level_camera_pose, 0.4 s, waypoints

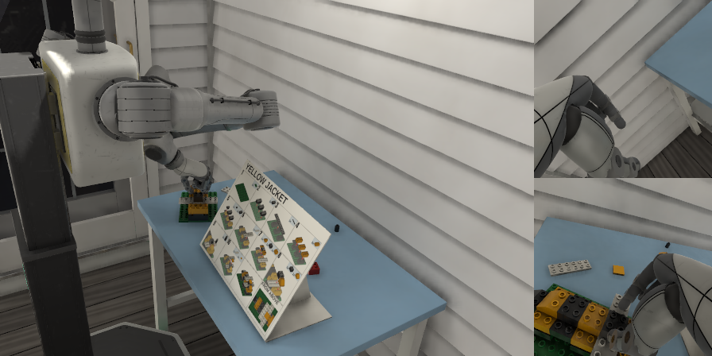R -185 736 1317, 0 96 27, 100 -3 10, 17, tips 15 28 133, 17 73 135, 7 49 68, -11 47 60. L -271 669 1669, 0 100 0, -93 0 -37, 27, tips 14 -21 134, 16 -80 135, 7 -47 80, -11 -43 71. Base. Camera 1572, 3 46 89, 100 -6 0
R454684579500596527600497510017t500500500i500500500m500500500r500500500 L432667667500600500407500463027t500500500i500500500m500500500r500500500 B500500500

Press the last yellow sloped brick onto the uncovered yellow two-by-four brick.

R454677579499596527600498510028t499492501i499507500m499499510r500496510 Lm500500499 B501499500
